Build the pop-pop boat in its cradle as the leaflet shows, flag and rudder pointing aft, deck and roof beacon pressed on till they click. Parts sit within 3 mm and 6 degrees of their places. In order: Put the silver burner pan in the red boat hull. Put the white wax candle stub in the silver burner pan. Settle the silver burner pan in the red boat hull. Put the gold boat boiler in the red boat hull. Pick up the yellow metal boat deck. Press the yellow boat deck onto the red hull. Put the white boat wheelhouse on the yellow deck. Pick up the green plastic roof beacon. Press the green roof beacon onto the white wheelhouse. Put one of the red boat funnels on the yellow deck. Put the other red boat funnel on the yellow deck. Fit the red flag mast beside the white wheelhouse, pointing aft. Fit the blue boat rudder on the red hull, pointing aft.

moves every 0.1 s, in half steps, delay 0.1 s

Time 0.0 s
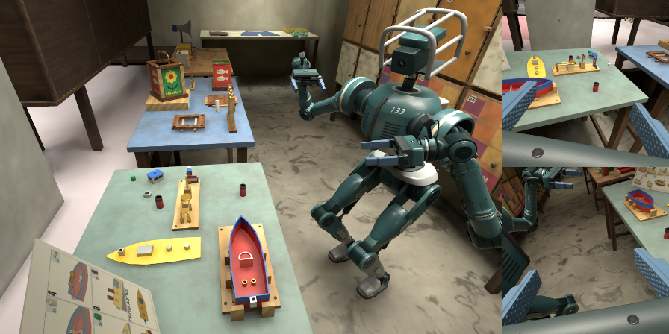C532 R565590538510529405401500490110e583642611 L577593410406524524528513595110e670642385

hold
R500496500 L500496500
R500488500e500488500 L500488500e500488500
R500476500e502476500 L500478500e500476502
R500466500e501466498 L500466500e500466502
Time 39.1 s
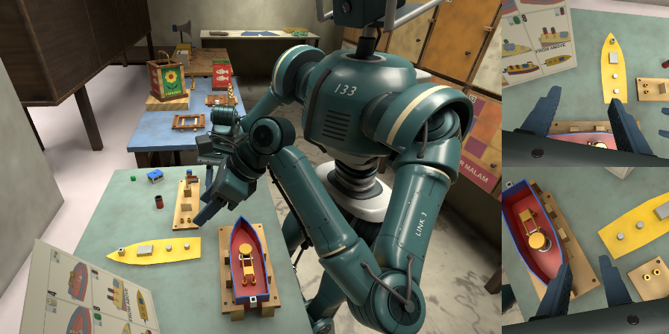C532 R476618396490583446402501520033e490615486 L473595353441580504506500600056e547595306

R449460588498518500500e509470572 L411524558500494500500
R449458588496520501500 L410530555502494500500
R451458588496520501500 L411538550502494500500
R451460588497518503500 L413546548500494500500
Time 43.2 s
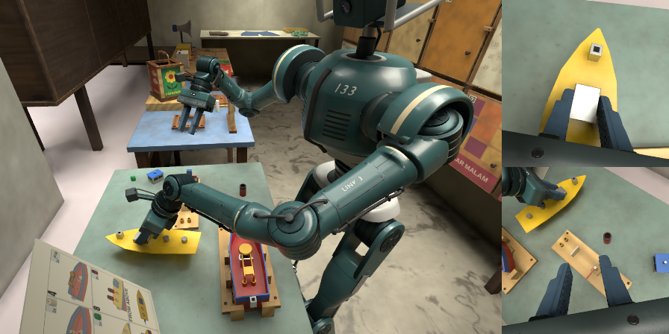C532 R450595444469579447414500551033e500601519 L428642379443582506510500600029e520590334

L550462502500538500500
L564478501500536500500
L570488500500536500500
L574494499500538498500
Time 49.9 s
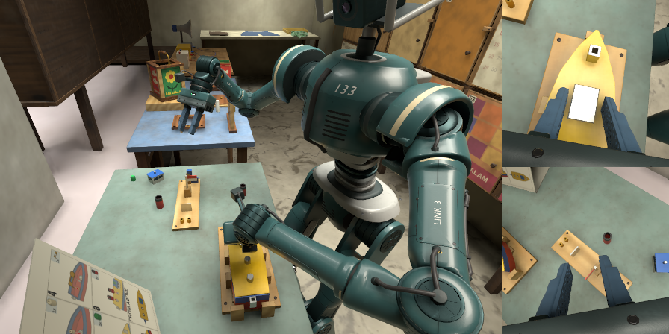C532 R450595444469579447414500551033e500601519 L498638375494581558599499512040e558583295

L500472500e497482495
L500484500
hold
hold
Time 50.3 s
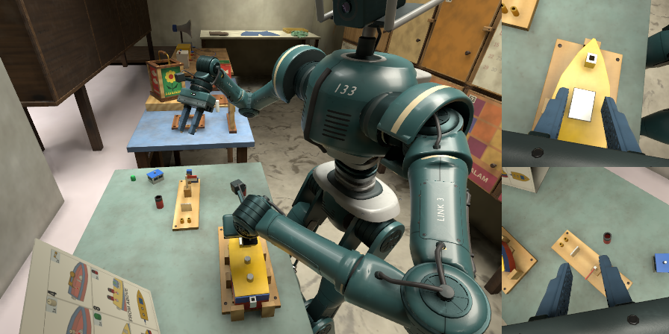C532 R450595444469579447414500551033e500601519 L498634375494581558599499513040e557580294

R482522511500502500530 L498466499502488501500
R462546522498506500500 L496428499504476501500
R451560528498508500500 L496406499507470502500
R446566532500508502500 L495398497509466502500
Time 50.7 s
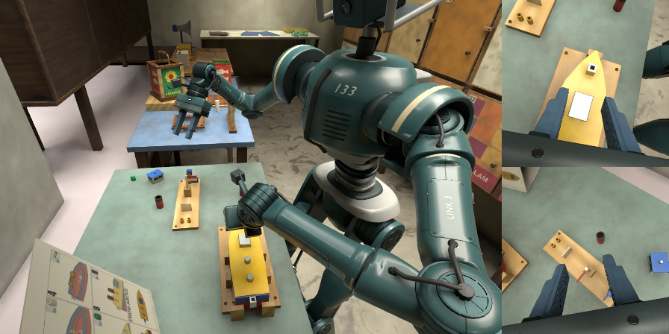C532 R444602447467579448416501554046e503603519 L497623375486580559597499524040e559577292

R444570534500508502500 L496394493509464504500
R444570534498510500500e520524489 L496394491509466504500
R442570534498510500500e513522487 L497394486509466504500e523450486
R442570533500508502500e507516486 L498396482507464504500
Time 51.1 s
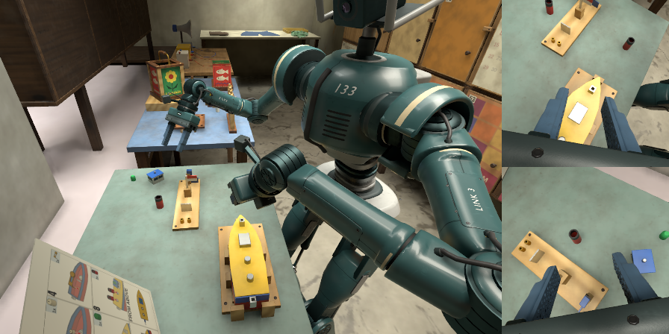C532 R432617454463578449420501559063e508607518 L496600373468575557587499549040e565569288

R444570532500510502500 L499398471507464504500
R444568532500510502500 L503402460507466504500
R442568533499510502500 L506408447508466506500
R444566532499508502500 L507418437506464507500
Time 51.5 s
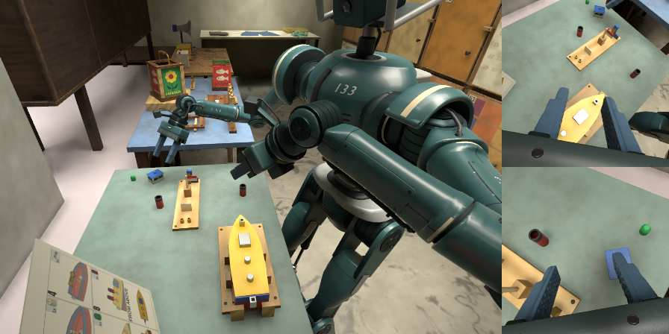C532 R419632462459577452424500565063e509610515 L496578366450571550571499571040e572558286

R453556528500508502500 L510432421506464507500
R463542519500506502500 L511444411504466507500
R480522509500504500500 L513458400504464507500
R495506503 L514470396504464507500
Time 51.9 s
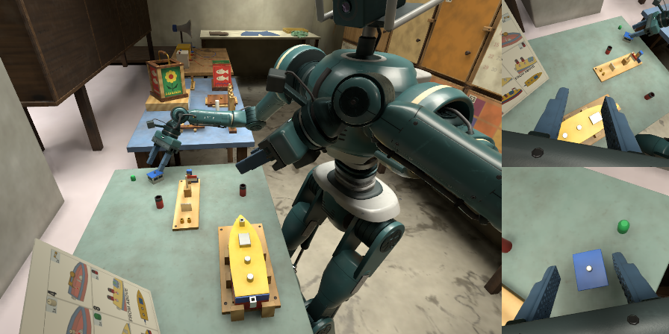C532 R409644467456577453427500568063e506612511 L499563347435566536548500587040e588554285

L515480393502466508500
L517486391502464508500
L517494391502464508500
L517500393502466508500
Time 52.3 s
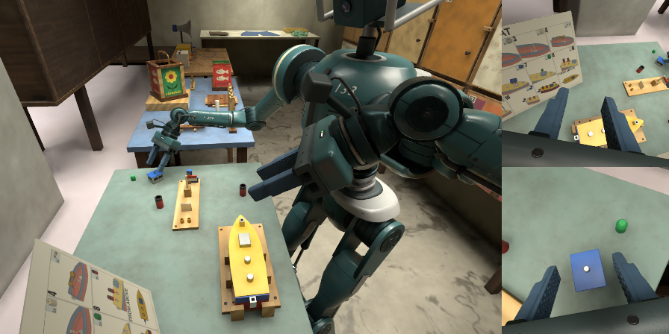C532 R409644468456577454428500569063e505612511 L502559324423561518523500597040e607554289

L517506407499470506500
L512510429499476506500
L505506462499486504500
hold
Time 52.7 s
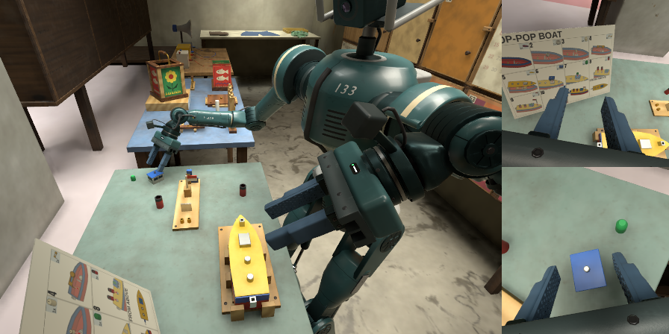C532 R409644468456577454428500569063e505612511 L505561306418557502503500600040e620553294

L500500500
hold
R500502498500500500494
R497518497
R496534493499500502500
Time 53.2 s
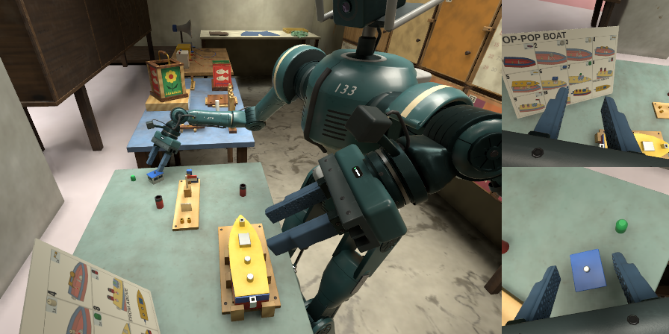C532 R409644467456577454428500569059e505612511 L505561305418557501502500600040e621553294

R499540494e506518484
R501538498e506516484
R500534500
R500530500
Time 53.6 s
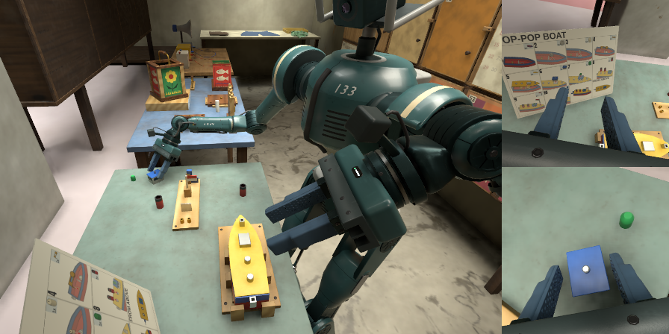C532 R409652466455576453428500569057e506615508 L505561305418557501502500600040e621553294

R500520500
R500510500
hold
hold
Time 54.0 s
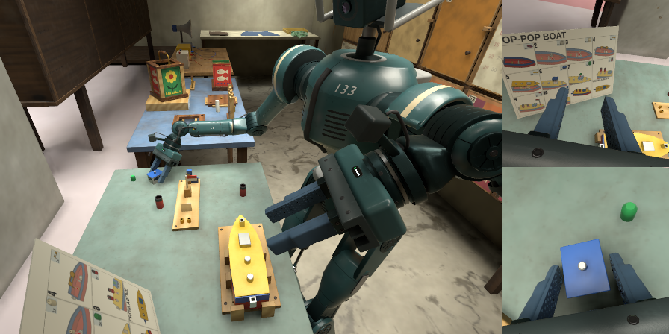C532 R409657466455576453428500569057e507616507 L505561305418557501502500600040e621553294

R500500500500498500460
R500500500500498500460
R500500502500500500460
R500498500500500500460
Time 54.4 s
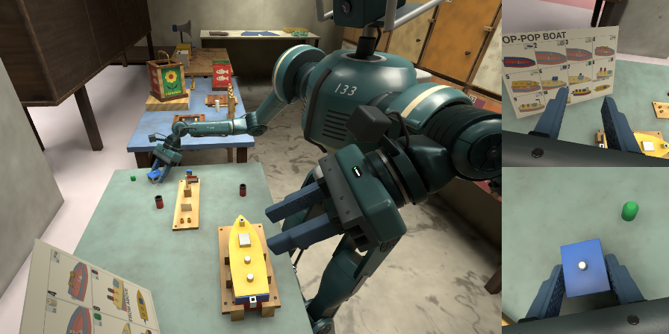C532 R409657466456576453427500568043e507616507 L505561305418557501502500600040e621553294

R500500500500500500490
R500500500500500500490
R500500500500500500490
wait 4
R499468494500496500500
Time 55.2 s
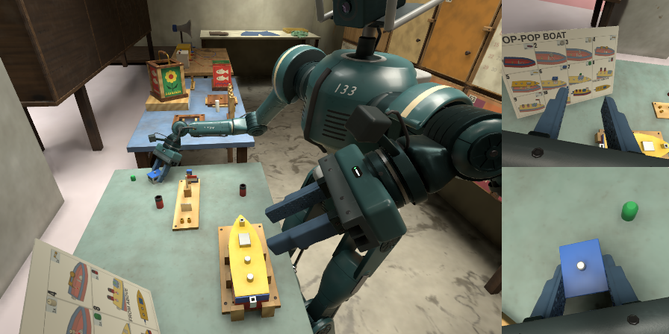C532 R409657466456576453427500569040e507616507 L505561305418557501502500600040e621553294

R500438482500490500500
R505424460502486500500
R514426439500482500500
R522440423500482500500e478498485
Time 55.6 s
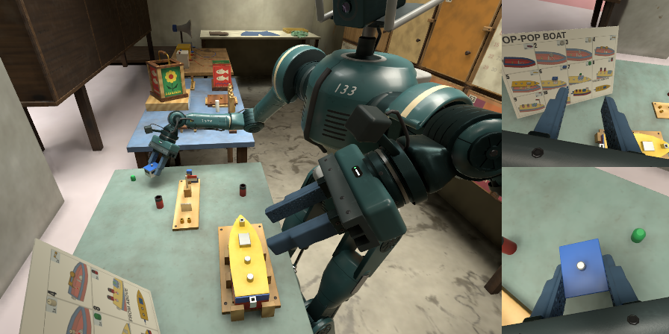C532 R410644460459577450422499562040e504613508 L505561305418557501502500600040e621553294

R532456412500482498500e482506476
R543470405500480498500e488508474
R549478406500480500500e492510475
R556484408500482500500e496514474
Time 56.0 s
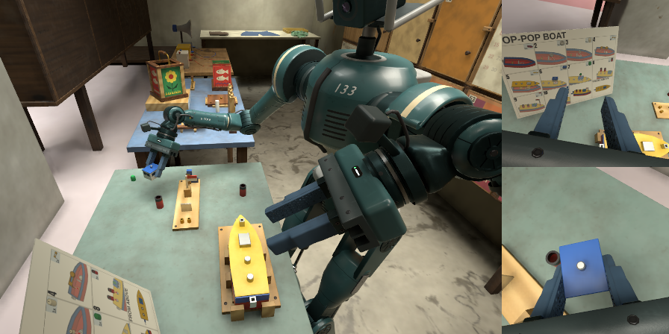C532 R418635440468577445413500550040e499613504 L505561305418557501502500600040e621553294

R559488412498482500500e498514474
R563492413498480500500e499516471
R568494414500480500500e499516469
R571494417500482500500e500514467
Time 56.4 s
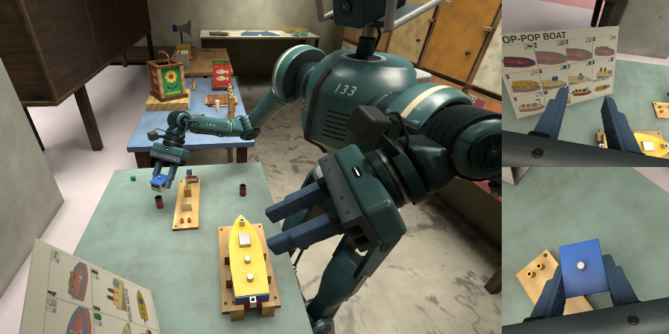C532 R431632421476577441407499537040e499616498 L505561305418557501502500600040e621553294

R571494421500482500500e502514467
R574498424500480498500e502516467
R579498425500480498500e504516464
R581498427500482500500e506516464
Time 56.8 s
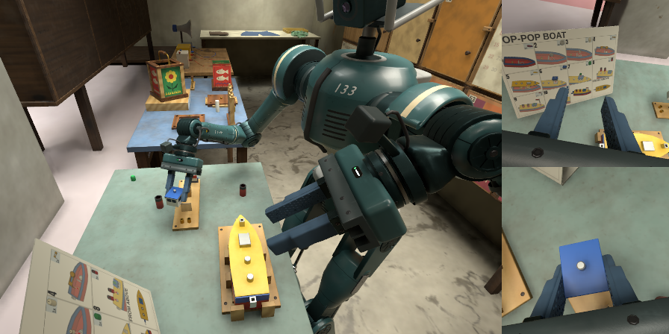C532 R447632403485577438403500524040e499620491 L505561305418557501502500600040e621553294

R582500429500482500500e507516461
R584500432500482500500e509516461
R587500436500480500500e511514460 L500500500
R588502440500480500500e513514460
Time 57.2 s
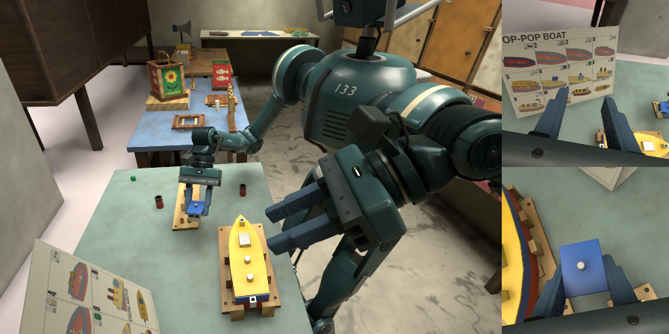C532 R466632388493577437401499510040e501623482 L505561305418557501502500600040e621553294

R591502443500482498500
R596504448500482498500
R594506457500480500500
R585508467500482500500
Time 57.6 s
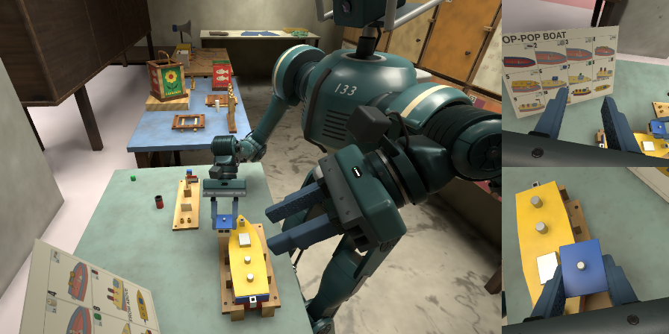C532 R486632375503577436400500496040e504626474 L505561305418557501502500600040e621553294

R568508475500488500500
R536504489500494500500
R512502497
hold
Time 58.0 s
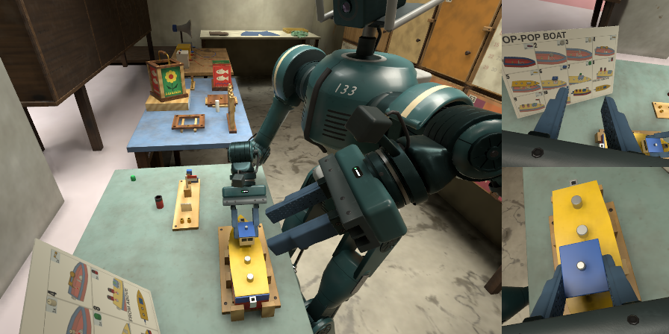C532 R498633371507577437401499488040e507628470 L505561305418557501502500600040e621553294

hold
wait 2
R495502505
R493504512
R494502510e506502509
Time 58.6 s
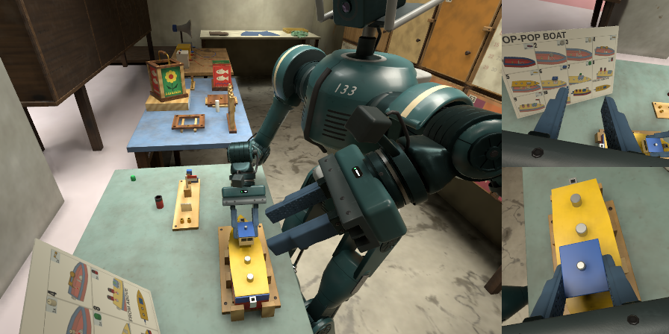C532 R497634372507577437401500488040e507628470 L505561305418557501502500600040e621553294

hold
hold
R502500500499500494500
R504498499498500490500
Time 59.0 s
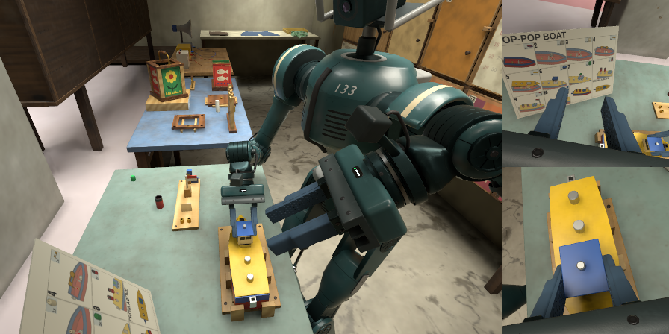C532 R497634373508577437401500488040e508628471 L505561305418557501502500600040e621553294

R502500500500500492500
R502502500501500496500
hold
R500500500500500498500
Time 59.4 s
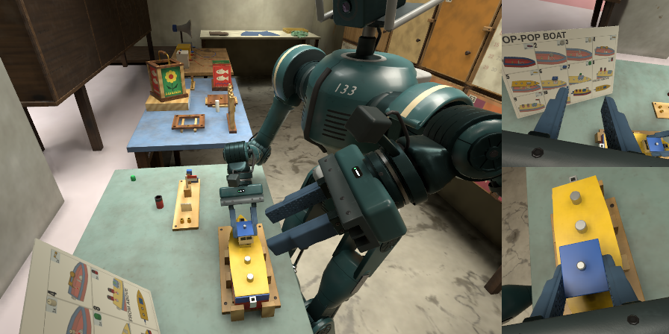C532 R497634373512576436401505488040e508628471 L505561305418557501502500600040e621553294

R500500500
hold
hold
R500498500501500504500
R498496500500500508500
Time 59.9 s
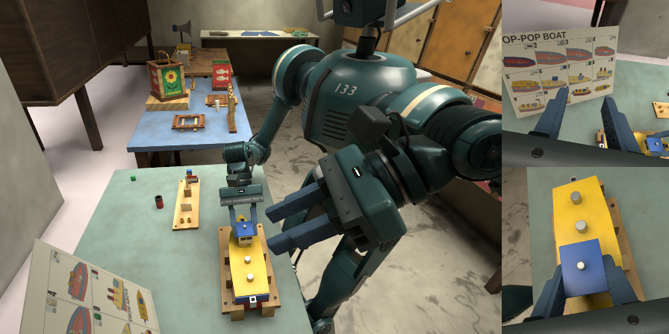C532 R497634373512576436401506488040e508628471 L505561305418557501502500600040e621553294

R498498499499500506500
R498502500501500504500
R498504500
hold
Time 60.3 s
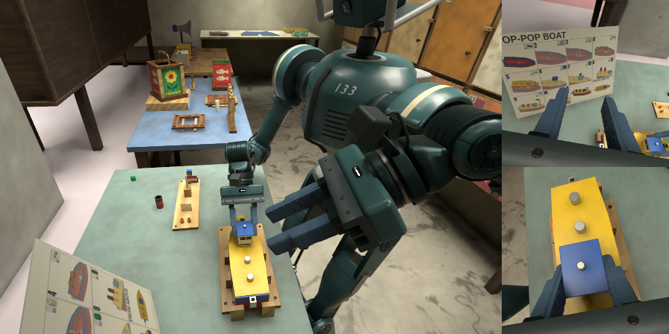C532 R497634373509577437401502488040e508628471 L505561305418557501502500600040e621553294

R500500500
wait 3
R500502500
R500506500
R500508500
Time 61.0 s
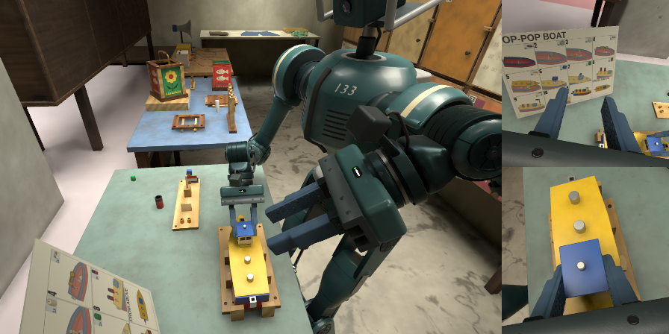C532 R497634373509577437401501488040e508628471 L505561305418557501502500600040e621553294

R500510500
R500514500
R500518502
R500512502
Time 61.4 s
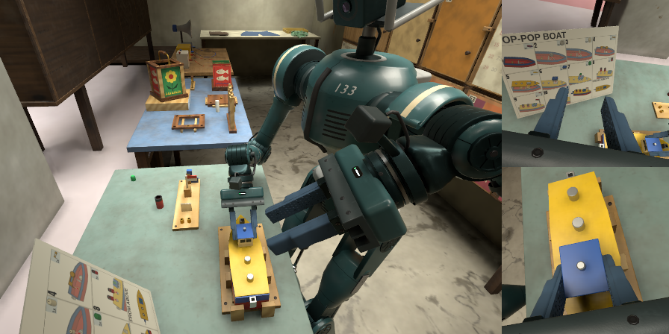C532 R497637372509577437401502488040e508628472 L505561305418557501502500600040e621553294

hold
hold
R500500500500500500511
hold
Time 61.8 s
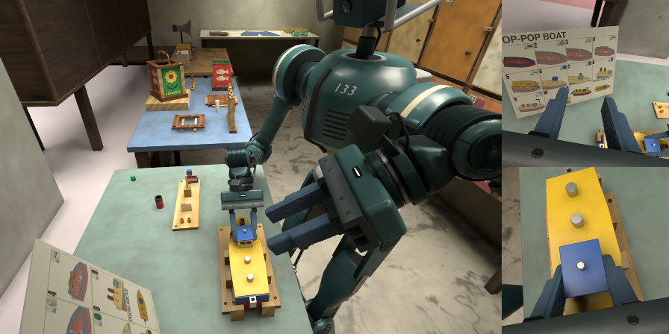C532 R497638373509577437401501488040e509628473 L505561305418557501502500600040e621553294

hold
hold
R500488500
R500468500
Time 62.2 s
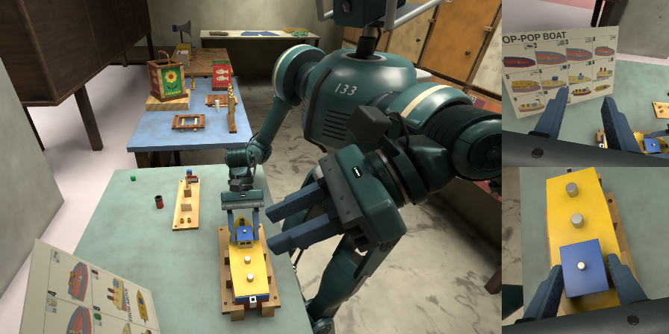C532 R497638373509577437401501488051e509628473 L505561305418557501502500600040e621553294

R500452500
R500450498
R500462498e491498480
R500482500
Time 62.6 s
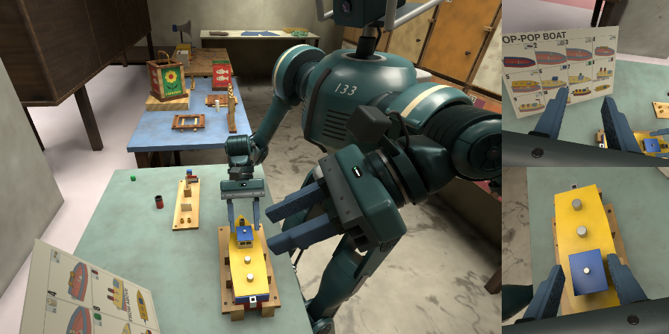C532 R497629373509577437401501488051e505627470 L505561305418557501502500600040e621553294

hold
hold
hold
R472496521500508500489
R441490547500518500500
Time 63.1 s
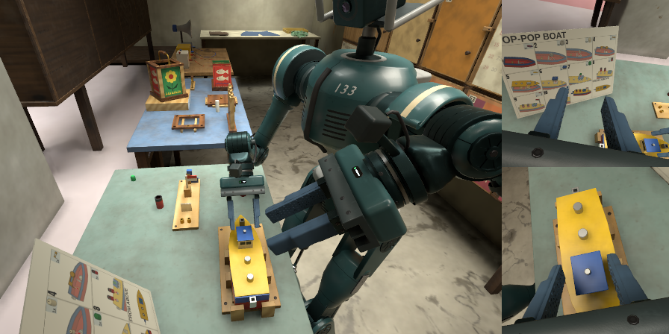C532 R497627373509577437401501488051e505627468 L505561305418557501502500600040e621553294

R425490563500524500500
R417494567500526500500e497492556
R414498570500526500500e501492555
R412500571500526502500e501490553
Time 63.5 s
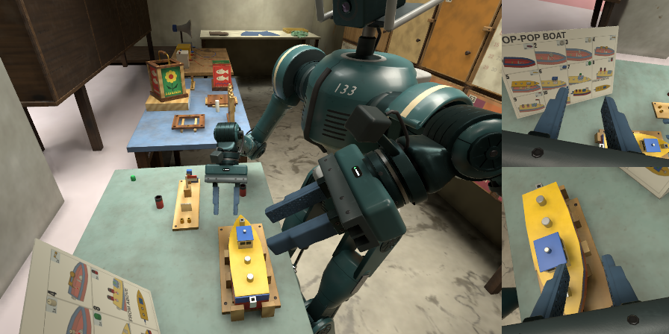C532 R482625385498577436400501504040e504625479 L505561305418557501502500600040e621553294

R413500573500526502500e500488551
R413500573500526500500e501486547
R413500573500528500500e502486543
R413500573500528502500e501486537
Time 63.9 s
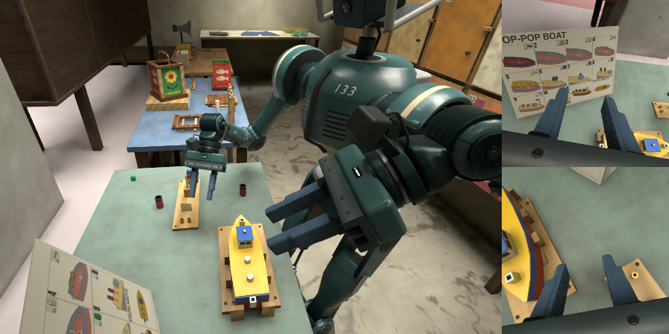C532 R463625401485577438403501524040e504623490 L505561305418557501502500600040e621553294

R413502573500526502500e499486531
R413502573500526500500
R413504573500528500500
R413504573500528502500
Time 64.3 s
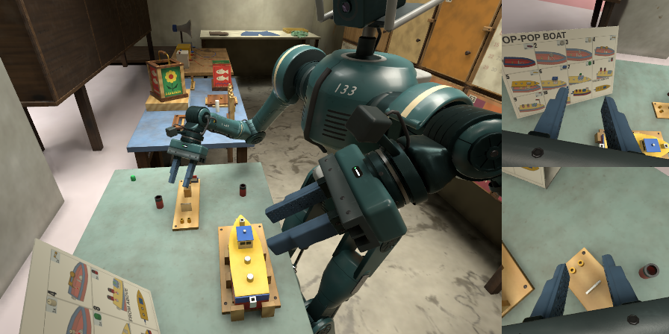C532 R443625418473577442410501543040e503619497 L505561305418557501502500600040e621553294

R415504574500526502500e491488513
R413504574500526500500e487490507
R415506574500526500500e484488504
R413508574500528502500
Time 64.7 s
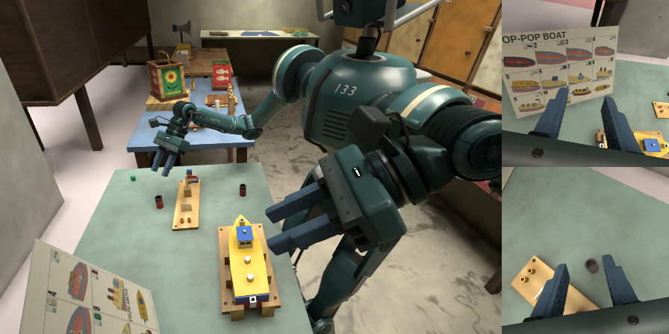C532 R424626434462576448420501560040e501616501 L505561305418557501502500600040e621553294

R415510574502528501500
R415514574502528501500
R417520574500526502500
R418528571500526500500e474490486
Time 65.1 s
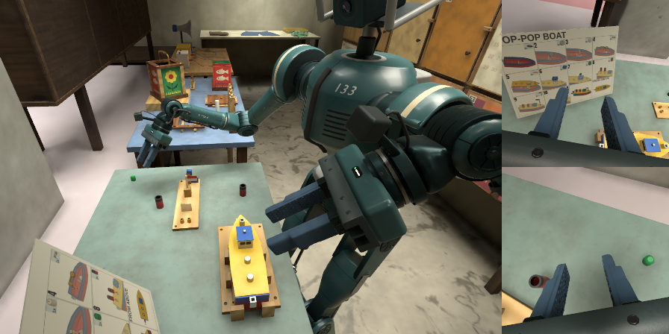C532 R405629451452577458434500576040e496613501 L505561305418557501502500600040e621553294

R424542568502528500500e476494479
R432556560502528501500e482498476
R454564540500524502500
R473562523500518502500
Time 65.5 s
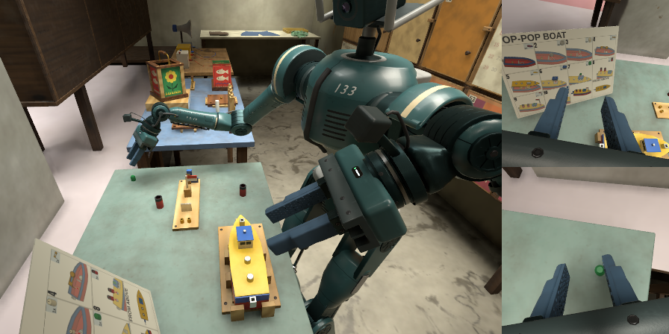C532 R388638466444577468451501587040e491611497 L505561305418557501502500600040e621553294

R488540509502510501500
hold
hold
hold
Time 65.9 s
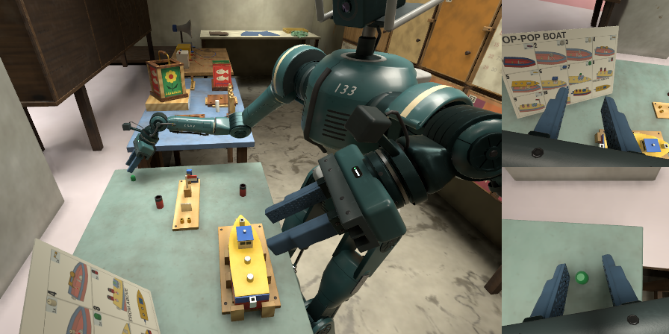C532 R385646469441576474459500591040e491612495 L505561305418557501502500600040e621553294

R506520490500502500494
R510536483
R509538486
R504534493
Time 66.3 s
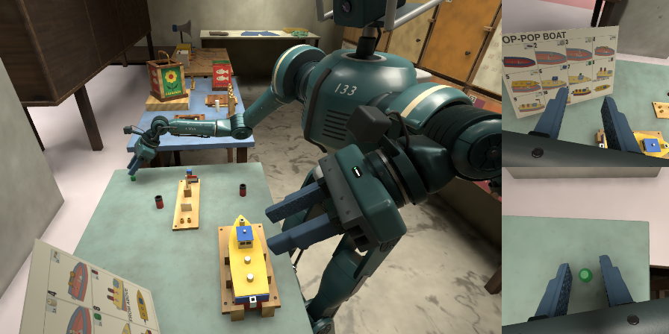C532 R386650467441576474460500592034e492614494 L505561305418557501502500600040e621553294

R501528498
R502520500
R500512500
R500508500
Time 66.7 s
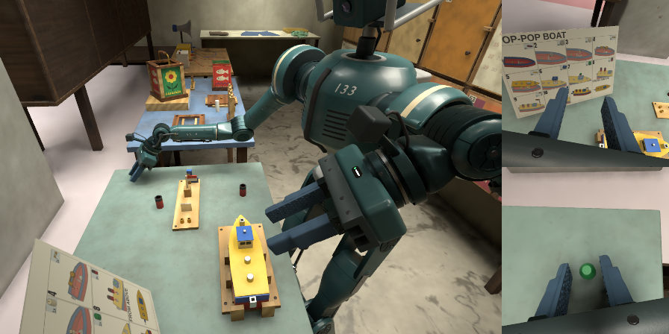C532 R386656466441576474460500592034e493615493 L505561305418557501502500600040e621553294

hold
hold
R500502500500500498466
hold
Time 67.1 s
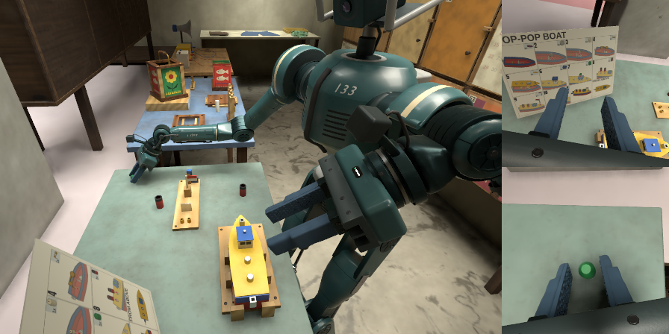C532 R386657466441576474460500592034e493615492 L505561305418557501502500600040e621553294

hold
hold
hold
hold
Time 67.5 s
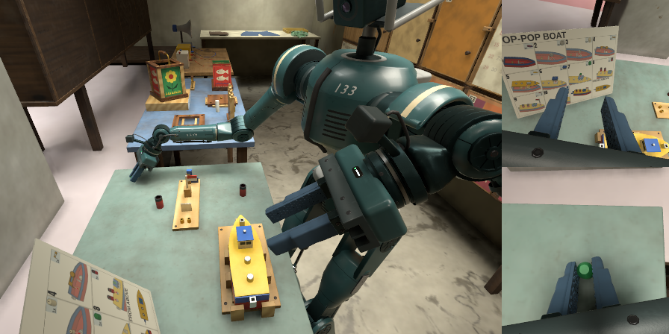C532 R386657466441577474460500592017e493615492 L505561305418557501502500600040e621553294

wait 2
R503470497500494500500
R508436492500486500500e498492517
R520414481500480500500e499490521
R534412469500476500500
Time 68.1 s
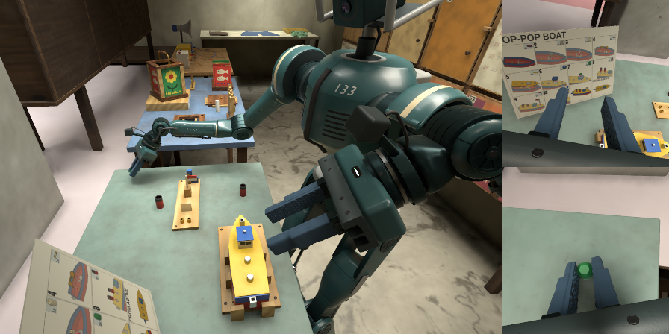C532 R388648465443577470454500589017e492614494 L505561305418557501502500600040e621553294

R549422455500474500500
R563436444500474498500
R573452435500474498500
R578464432500474498500e520510507
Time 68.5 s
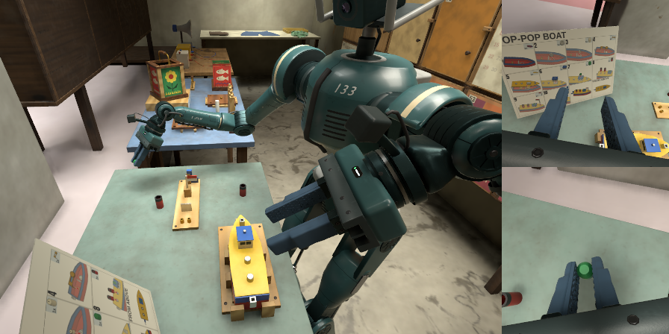C532 R399632455449577460438499578017e494612500 L505561305418557501502500600040e621553294

R582476429500474498500e523514501
R585482426498474499500e520514499
R585486426498474500500e518514498
R583490426500474500500e515514494
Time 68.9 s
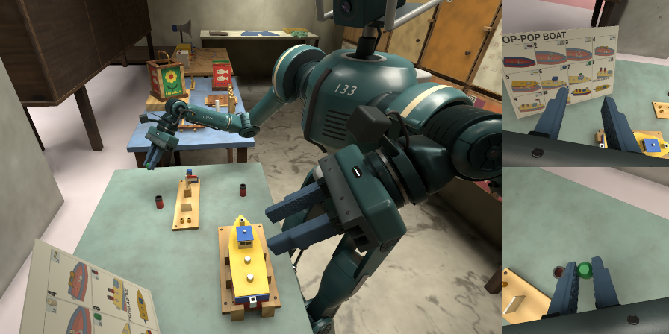C532 R418626439458577451424499565017e499615501 L505561305418557501502500600040e621553294

R585492426500474498500e512512491
R585492428500474498500e509512487
R585494428500474498500
R584496428500476498500
